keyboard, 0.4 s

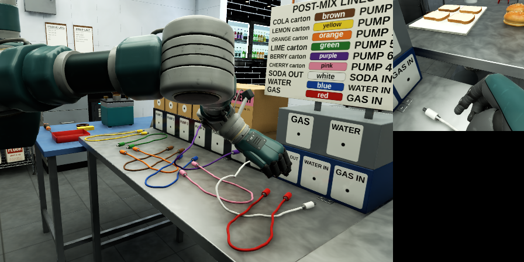R 217 256 686, 46 79 40, 66 0 -75, 14, tips 15 26 124, 15 68 126, 7 43 74, -10 40 66, -21 39 60. Base. Camera 1195, 1 23 97, 100 -3 0

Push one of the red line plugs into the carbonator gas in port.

> d8 f7 w9 q2 x1
